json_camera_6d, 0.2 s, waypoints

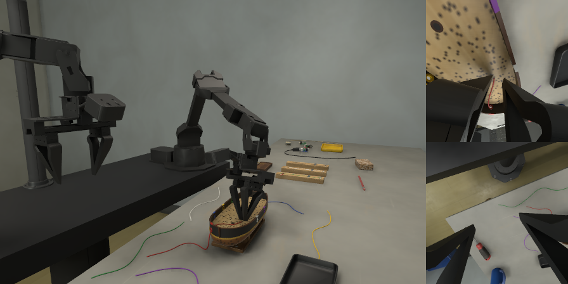R -242 56 533, 0 99 16, 55 -14 82, 66. L 68 166 677, -17 98 -14, 44 -6 -90, 16. Camera 355, -1 -98 -19
{"right": {"position": [-0.242, 0.056, 0.533], "rotation": [-0.836, -0.091, 0.541, 0.549, -0.136, 0.825], "gripper": 0.066}, "left": {"position": [0.068, 0.166, 0.677], "rotation": [0.883, 0.214, 0.418, 0.438, -0.056, -0.897], "gripper": 0.016}}

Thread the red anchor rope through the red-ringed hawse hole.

{"right": {"position": [-0.242, 0.056, 0.533], "rotation": [-0.836, -0.091, 0.540, 0.548, -0.137, 0.825], "gripper": 0.066}, "left": {"position": [0.068, 0.166, 0.677], "rotation": [0.883, 0.213, 0.418, 0.439, -0.058, -0.897], "gripper": 0.016}}
